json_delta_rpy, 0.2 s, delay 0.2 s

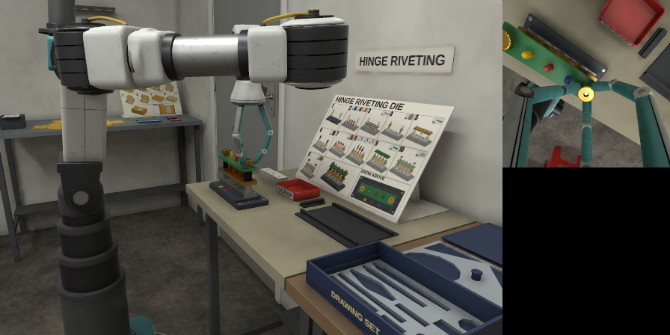R 404 -92 121, 0 0 -100, 12 -99 0, 20, tips 0 -16 199, 15 7 199, -14 10 199. Base. Camera 28 -931 356, 40 88 -27, 91 -42 0

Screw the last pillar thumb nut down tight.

{"arm": {"position": {"x": -0.1, "y": 0.0, "z": 0.6}, "rotation": {"roll": 0.0, "pitch": 0.1, "yaw": -24.0}, "grip": 0.03, "index": {"index_x": -0.1, "index_y": 0.2, "index_z": 0.0}, "middle": {"middle_x": -0.4, "middle_y": -0.6, "middle_z": -0.5}}}
